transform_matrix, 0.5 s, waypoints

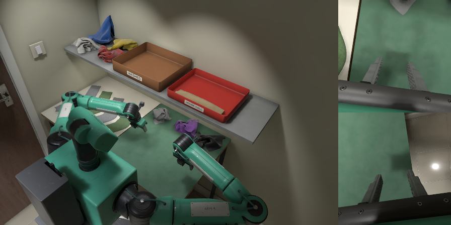R 437 -211 932, 26 1 -97, 0 -100 -1, 50. L 558 200 843, 37 0 -93, 0 -100 0, 50. Base. Camera -263 -590 1960, 61 44 -66, 60 -80 3
right matrix: 0.965 -0.004 0.261 0.437 -0.005 -1.000 0.007 -0.211 0.261 -0.008 -0.965 0.932; gripper: 0.050
left matrix: 0.927 0.000 0.374 0.558 -0.001 -1.000 0.003 0.200 0.374 -0.003 -0.927 0.843; gripper: 0.050
base: 0.000 0.000 0.000

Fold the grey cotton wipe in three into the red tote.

right matrix: 0.965 -0.003 0.261 0.437 -0.005 -1.000 0.007 -0.211 0.260 -0.008 -0.965 0.931
left matrix: 0.949 0.000 0.316 0.671 0.001 -1.000 -0.001 0.191 0.316 0.001 -0.949 0.840
